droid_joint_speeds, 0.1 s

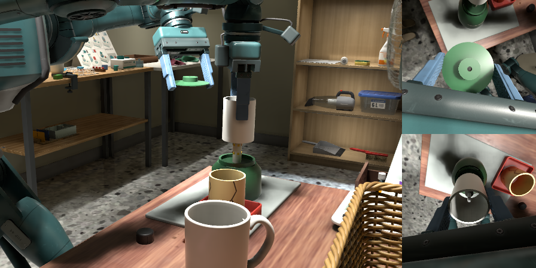R joints 102 4 -96 62 -76 91 -138, 530 14 169, 0 1 -100, 27 -96 -1, 57. L joints 105 61 -92 128 94 -66 19, 411 146 195, 32 -38 -87, -76 -65 0, 80. Torso joints 289. Camera 618 -770 318, -19 95 -24, 98 20 2

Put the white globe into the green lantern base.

[-0.12, 0.02, -0.06, 0.07, -0.08, -0.13, 0.04, 0.52, 0.00, 0.00, 0.00, 0.00, 0.00, 0.00, 0.00, 0.31, 0.000]
